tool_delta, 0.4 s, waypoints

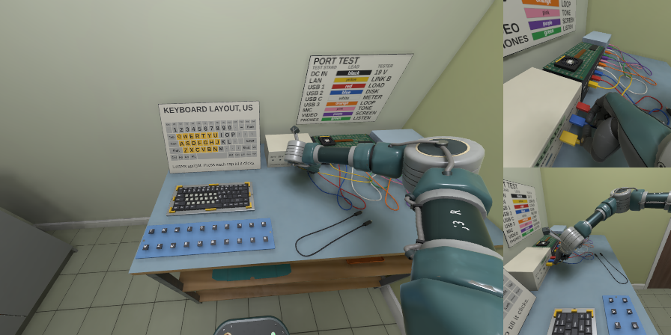R 235 533 545, -8 88 47, 99 4 9, 0, tips 17 38 106, 19 57 107, 6 43 74, -10 40 66, -22 39 59. Base. Head -4 45. Camera 573, 0 71 71, 100 0 0

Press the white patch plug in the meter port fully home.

R506498503500501501500t501500500i500500501m500500500r500500501l501500501
